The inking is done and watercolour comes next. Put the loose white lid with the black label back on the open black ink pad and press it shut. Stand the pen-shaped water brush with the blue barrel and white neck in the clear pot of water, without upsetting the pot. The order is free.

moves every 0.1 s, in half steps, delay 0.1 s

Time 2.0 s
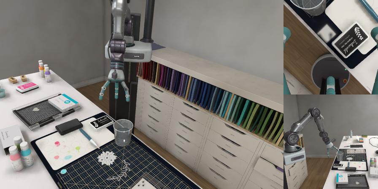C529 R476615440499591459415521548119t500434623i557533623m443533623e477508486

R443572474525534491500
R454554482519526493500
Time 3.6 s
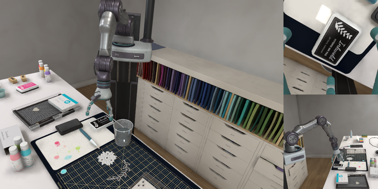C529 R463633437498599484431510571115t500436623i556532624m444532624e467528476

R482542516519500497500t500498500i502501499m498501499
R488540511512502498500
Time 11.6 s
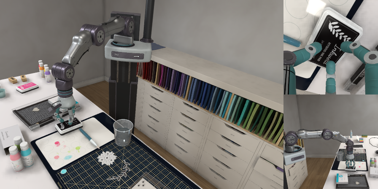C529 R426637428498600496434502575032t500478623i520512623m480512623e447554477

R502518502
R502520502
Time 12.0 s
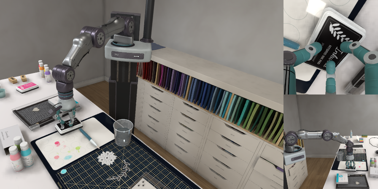C529 R427640428498600496434502575031t500478623i520511623m480511623e447556477

R500522500i499499500m501500501
R500522500t500499501i498499500m501500502
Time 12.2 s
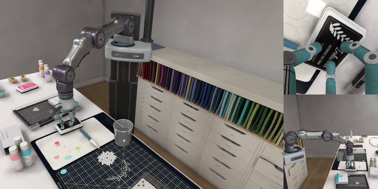C529 R427640428498600496434502575031t500478623i520511623m481511622e447558477

Rm501499503
Ri497498500m502499503
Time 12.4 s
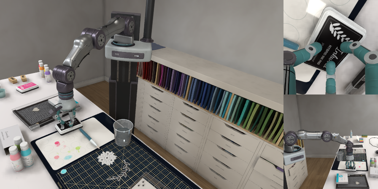C529 R427640428498600496434502575031t500478623i520511623m481511622e447558477

Rm503498503
hold
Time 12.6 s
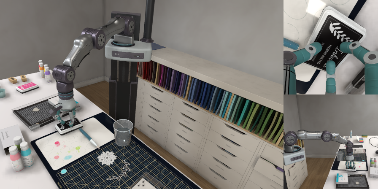C529 R427640428498600496434502575030t500478623i519511623m481511622e447558477

R498508498i502501500m498501501
R499484496m496502501
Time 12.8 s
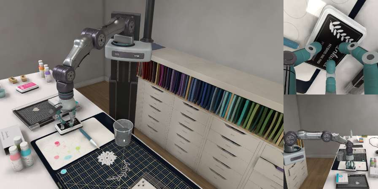C529 R427640429499600497434502575028t500478623i517510623m483510623e447559477

R505462493496488501500t500501499i502501500m493504501
R519450491491466505500t500501499m496502500
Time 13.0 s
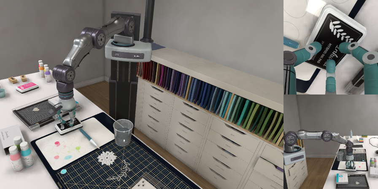C529 R427639428499600497434501575030t500477624i519511623m482511623e447557477

R531456492489448507500m499500500
R535470493489438509500m502499499
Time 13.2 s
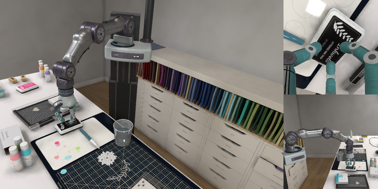C529 R428635427498600494427502569033t500478623i519511623m478513624e448549477

R536484491490436511500
R536492487490438511500m502499500
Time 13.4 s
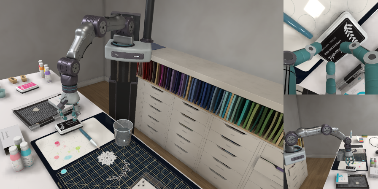C529 R433631426496599489412502547032t500478623i519511623m479512623e452541476

R536496487490438513500
R536496489490438513500
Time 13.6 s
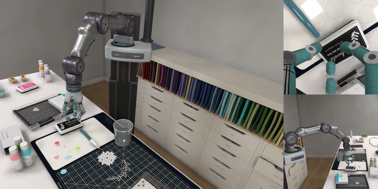C529 R435630425495599486405500532031t500478623i519511623m480512623e453540476

R536496491490438515500
R536498489490438515500
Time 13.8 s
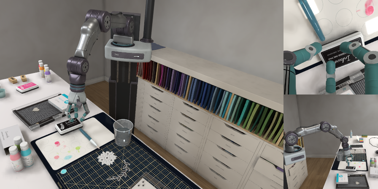C529 R439630423494598481401496511031t500478623i519511623m480511623e455537476

R536498489490438517500
R538498487490440517500
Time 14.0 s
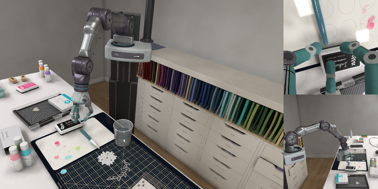C529 R443630421493597475402489485031t500478623i519511623m480511623e458535476

R536498489489440519500
R536498489491442519500
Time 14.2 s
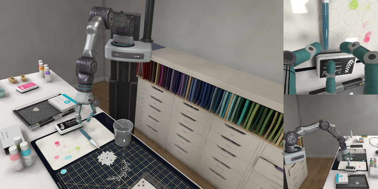C529 R446630420493596472406484470031t500478623i519511623m480511623e459534476

R529498492492450517500
R525498493494462513500
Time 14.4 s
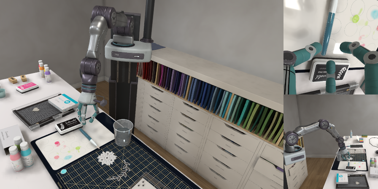C529 R450630419493594467415477452031t500478623i519511623m480511623e462534475

R515500496495476509500
R506500499497488504500
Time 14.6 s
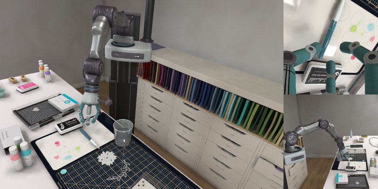C529 R452630418493593464424471441031t500478623i519511623m480511623e463533475

hold
hold
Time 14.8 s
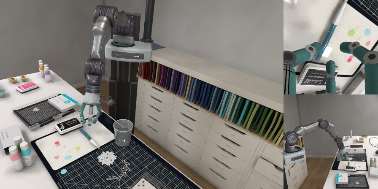C529 R453630417493592462428469438031t500478623i519511623m480511623e464533475

hold
R480514501514500498500t500497500i502501500m498501500
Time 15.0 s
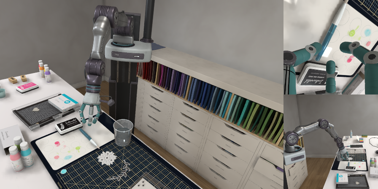C529 R453630417493592463428469438031t500478623i519511623m480511623e464533475

R462528499529500496500
R456538498533500496500
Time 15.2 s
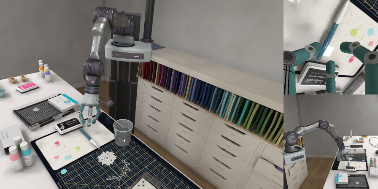C529 R451632417494595468428474436033t500477623i520511623m480512623e463535475

R460538500527500496500
R471540502519500497500
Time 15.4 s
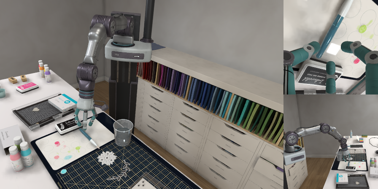C529 R447636417495598479428482433035t500475623i521512623m479512623e460542474

R481538503512500498500
R494538503
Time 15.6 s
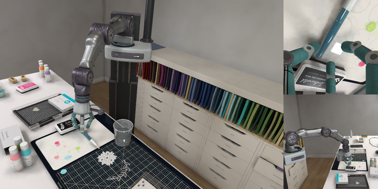C529 R445640417496599485427487433036t500475623i521512623m479512623e459551473

R498536502
R498524500
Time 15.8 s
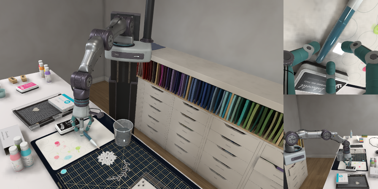C529 R444644418497599487427489432035t500476623i521512623m479512623e458559474

hold
R498508502t500499502
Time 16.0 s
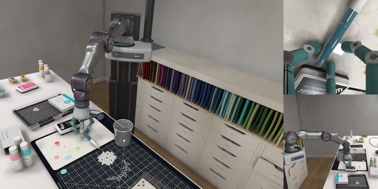C529 R444645418497599487427488432035t500477622i521512623m479512623e458560474

Rt500498502
Rt500497502
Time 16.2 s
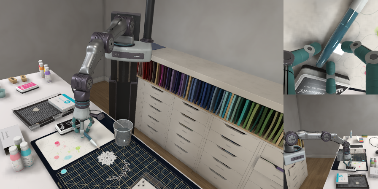C529 R445645418497599487427489432034t500478622i521512623m479512623e458561474

Rt500496502
Rt500509501i490494500m511494500
hold
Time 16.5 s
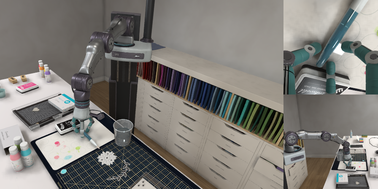C529 R445645418497599487427489432034t500478622i521512623m479512623e458561474

Rt500506501i494497500m506496500
Rt500503499i493496497m507496497
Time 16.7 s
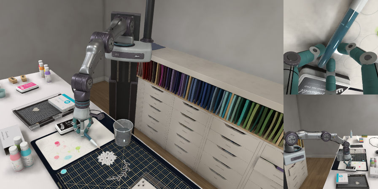C529 R445645418497599487427489432019t500485623i515508624m485508624e458561474

Rt500509495i487493492m513492492
Rt500514492i482489487m519489487
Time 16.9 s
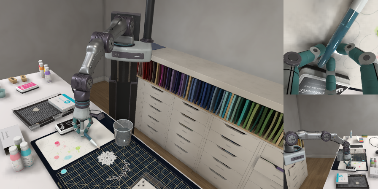C529 R445645418497599487427488432017t500484623i513508623m487508623e458561474

R496506499i485491490m515491490
Ri491494494m509494494
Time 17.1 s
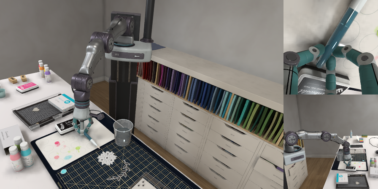C529 R444645417497599487427488432007t500483622i506504618m494503619e458561474

R498490502t500515493i491495494m509495494
R500464502
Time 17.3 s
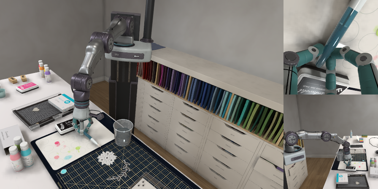C529 R444645417497599487427488432007t500482622i506504618m494503618e458561474

R504430499496492501500
R515404496491478505500t500512495i497498498m503498498
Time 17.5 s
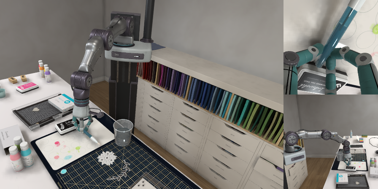C529 R444641417497599487428488432007t500482623i506503618m495503618e458557473

R527398496487460508500
R536408491484446512500
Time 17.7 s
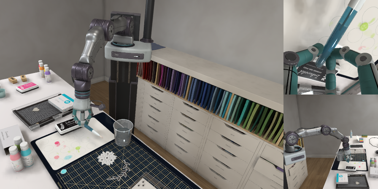C529 R446631416496598483435484426008t500482623i506503618m494503618e459547473

R540426489482440516500i495497497m505497497
R542442486481438518500t500514493i494496496m507496496
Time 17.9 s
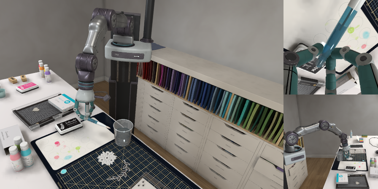C529 R450622415495597476451477416008t500481623i506504618m494503618e461536475

R542452486481438520500t500516493i492495495m508495495
R544458486481438522500t500517492i491495494m509495494
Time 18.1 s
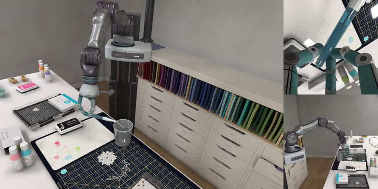C529 R454617414495595469472468409007t500482623i506503618m495503618e464529476

R542462488479440523500
R544466488478440525500
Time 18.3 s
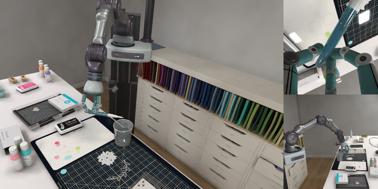C529 R459612412495592461494461408007t500482623i505503618m495503618e467525478

R544470488480442528500
R544472488480442528500
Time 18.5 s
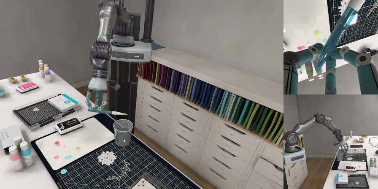C529 R463609410495588453517455412007t500482623i505503618m495503618e469521479

R542474488480444530500
R542476486478444531500t500515493i493496496m507496496
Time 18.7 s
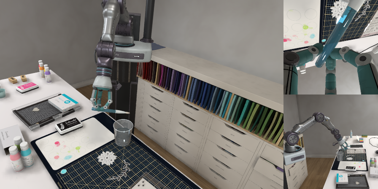C529 R467607409496584447538452421007t500482623i505503618m495503618e471519480

R544478486477446533500t500516492i492495494m508495494
R544476488477446535500t500515493i493496496m507496496
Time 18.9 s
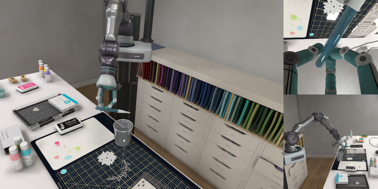C529 R472604407498580440557452434007t500482623i505503618m495503618e474517480

R544476488477448537500t500517492i492495494m509495494
R542476486474450539500
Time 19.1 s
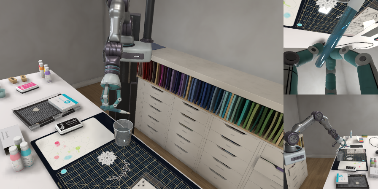C529 R476602405500575433574455450007t500482623i505503618m495503618e476516481

R544476486474452539500
R544476486474452541500
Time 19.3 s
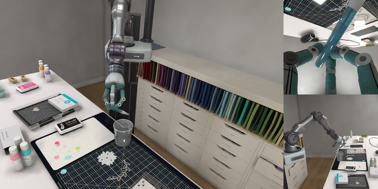C529 R481599403502569427587463467007t500482623i505503618m495503618e478516481

R544476488474454543500
R540478487472458543500
